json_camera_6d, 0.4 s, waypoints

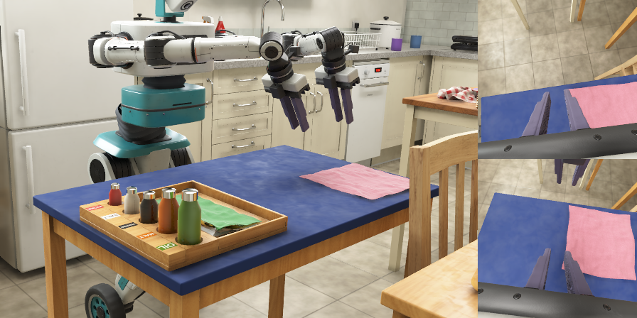R 173 -97 1656, 34 76 56, 67 22 -71, 28. L 325 -126 1792, 25 84 49, 68 21 -70, 29. Base. Camera 480, 3 -96 -26
{"right": {"position": [0.173, -0.097, 1.656], "rotation": [0.659, -0.611, 0.438, 0.673, 0.219, -0.707], "gripper": 0.028}, "left": {"position": [0.325, -0.126, 1.792], "rotation": [0.692, -0.506, 0.515, 0.678, 0.210, -0.705], "gripper": 0.029}, "base": [0.000, 0.000, 0.000]}

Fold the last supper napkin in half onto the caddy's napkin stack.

{"right": {"position": [0.173, -0.096, 1.656], "rotation": [0.659, -0.612, 0.438, 0.674, 0.221, -0.705], "gripper": 0.028}, "left": {"position": [0.325, -0.126, 1.792], "rotation": [0.692, -0.506, 0.515, 0.678, 0.213, -0.703], "gripper": 0.029}, "base": [0.102, 0.000, 0.000]}
